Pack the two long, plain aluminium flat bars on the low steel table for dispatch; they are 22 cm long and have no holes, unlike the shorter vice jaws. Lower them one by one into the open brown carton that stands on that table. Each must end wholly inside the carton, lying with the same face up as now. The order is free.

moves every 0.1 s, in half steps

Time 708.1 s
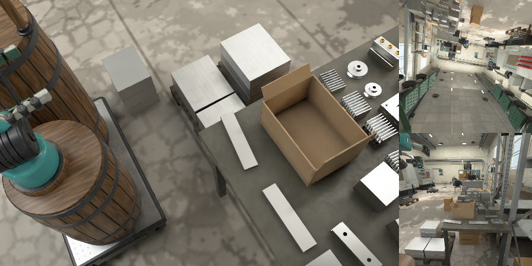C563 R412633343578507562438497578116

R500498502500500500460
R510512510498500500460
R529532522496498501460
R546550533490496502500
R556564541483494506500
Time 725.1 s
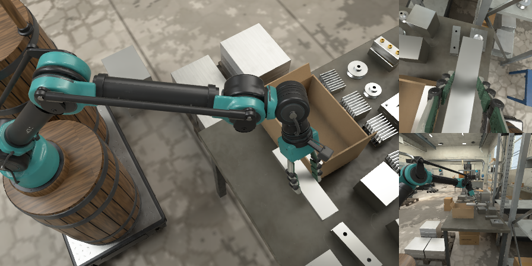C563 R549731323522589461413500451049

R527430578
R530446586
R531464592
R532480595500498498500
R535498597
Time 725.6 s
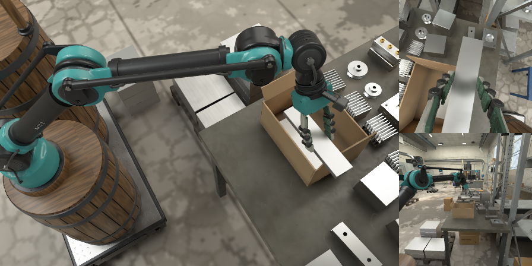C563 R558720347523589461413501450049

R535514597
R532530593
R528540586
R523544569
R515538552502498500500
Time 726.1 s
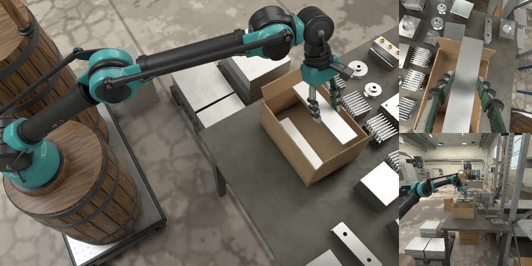C563 R567728369524589461413501450049

R506520527
R500502510
hold
hold
hold
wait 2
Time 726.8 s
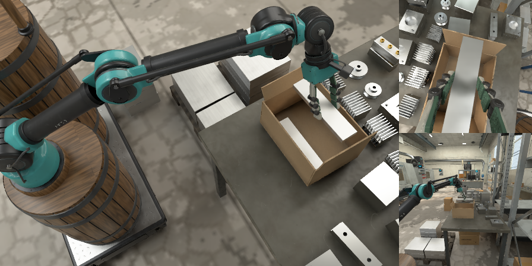C563 R569733374524589462414501449049

R495494497
hold
hold
hold
R505522505
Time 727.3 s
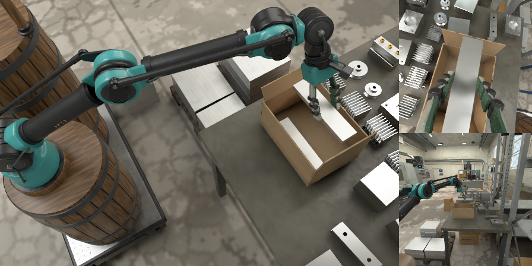C563 R569734374524589462414501449049

R512554510
R519580514
R519592514
R517598513
R515596511
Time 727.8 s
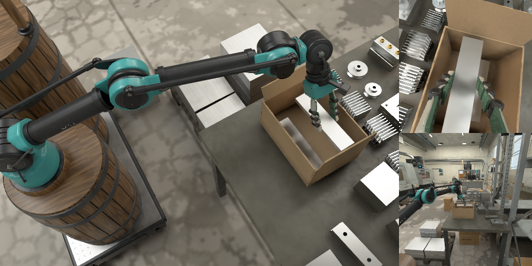C563 R575759377524589461414501449049

R512588508
R508578507
R503566505
R503556504
R500544502
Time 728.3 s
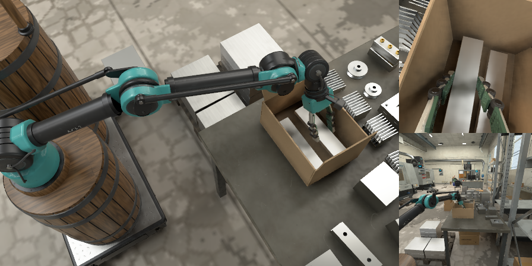C563 R577779378524589462414501449049

R498534500
R496522501
R498514500
hold
hold
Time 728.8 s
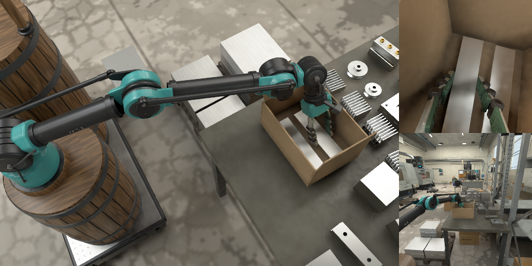C563 R577786378524589461414501449049

hold
hold
R498498500500500498510
hold
hold
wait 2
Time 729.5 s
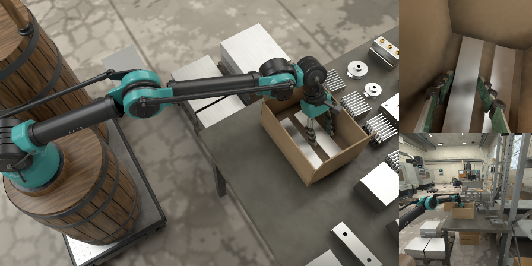C563 R577786378524589461414502449059

hold
R498478498
R498448498
R494420499
R489400496
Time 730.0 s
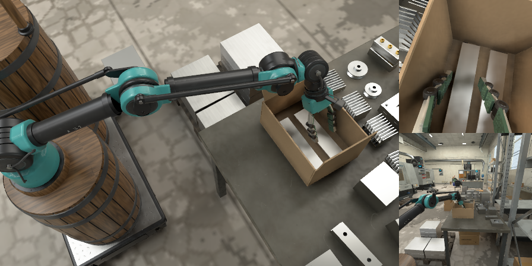C563 R577777378524589461414502449059

R486390493
R484388491
R480388492500500500500
R476390491
R473390489
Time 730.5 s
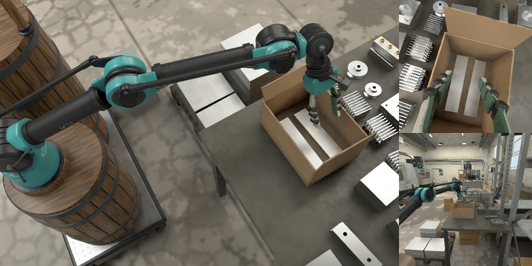C563 R572747376524589462414501449059

R469390490
R468400494
R469416500
R478442505
R490474502
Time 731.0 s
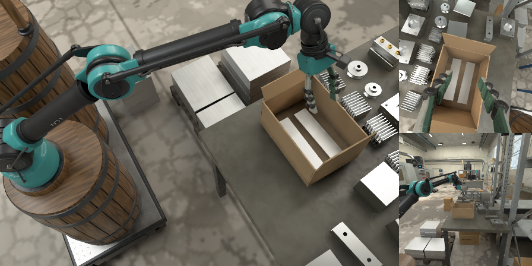C563 R565724375524589462414502449059

R496494501
hold
hold
hold
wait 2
R498498502
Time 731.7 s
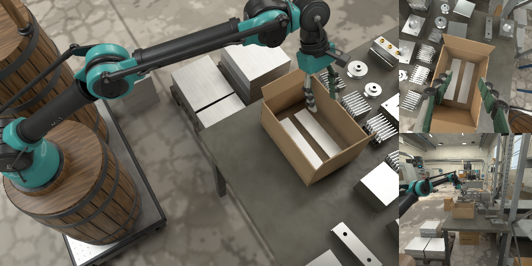C563 R565723375524589461414502449059

hold
R498496500
hold
hold
hold
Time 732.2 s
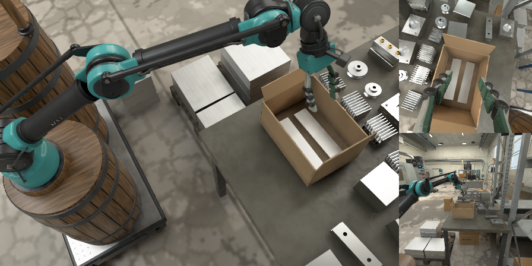C563 R565723375524589461414502449059

hold
hold
hold
hold
hold
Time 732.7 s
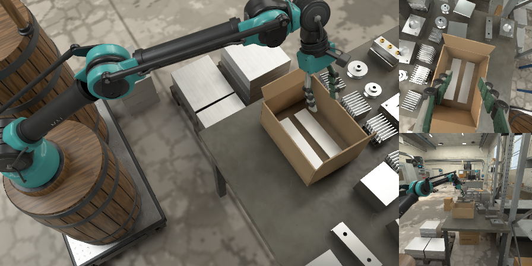C563 R565723375524589461414502449059

done
